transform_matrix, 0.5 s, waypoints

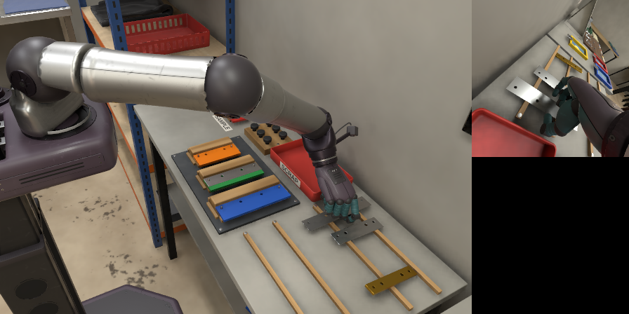R 604 -248 860, 0 0 -100, 1 -100 0, 25, tips 16 19 106, 17 75 107, 7 43 74, -10 41 66, -22 39 59. Base. Camera 76 -731 1552, 36 71 -61, 89 -46 0
matrix: 1.000 0.008 0.001 0.604 0.008 -1.000 -0.003 -0.248 0.001 0.003 -1.000 0.860; gripper: 0.025; thumb: 0.016 0.019 0.106; index: 0.017 0.075 0.107; middle: 0.007 0.043 0.074; ring: -0.010 0.041 0.066; little: -0.022 0.039 0.059
base: 0.000 0.000 0.000

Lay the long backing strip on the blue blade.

matrix: 1.000 0.007 0.001 0.604 0.007 -1.000 -0.003 -0.248 0.001 0.003 -1.000 0.853; gripper: 0.024; thumb: 0.017 0.021 0.106; index: 0.017 0.073 0.107; little: -0.021 0.039 0.059
